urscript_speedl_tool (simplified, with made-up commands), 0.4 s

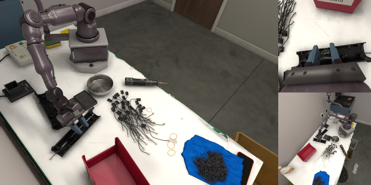R -172 751 448, 55 77 -33, -52 0 -86, 31. Camera 809, 8 74 67, 99 -11 0

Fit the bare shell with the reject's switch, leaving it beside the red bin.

speedl(in_tool([-0.034, 0.000, 0.040, 0.00, 0.00, -0.03]), a=5)
rq_move(170)
